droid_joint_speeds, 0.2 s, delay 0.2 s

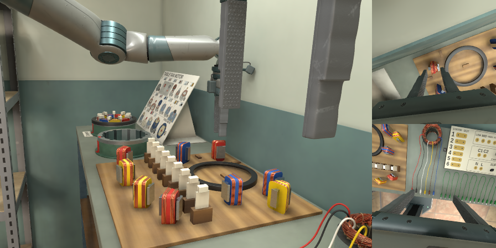R joints 80 52 -78 130 -92 97 -102, 466 -234 286, 0 0 -100, 0 -100 0, 128. L joints 59 31 -52 59 57 -93 6, 740 359 107, 0 -1 -100, -20 -98 1, 44. Torso joints 833. Base. Camera 286 -477 331, 36 91 -21, 93 -37 3

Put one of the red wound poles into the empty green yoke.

[0.00, 0.00, 0.00, 0.00, 0.00, 0.00, 0.00, 0.00, -0.04, -0.03, 0.00, -0.09, -0.03, 0.08, -0.05, 0.66, 0.000, 0.000, 0.000, 0.00]
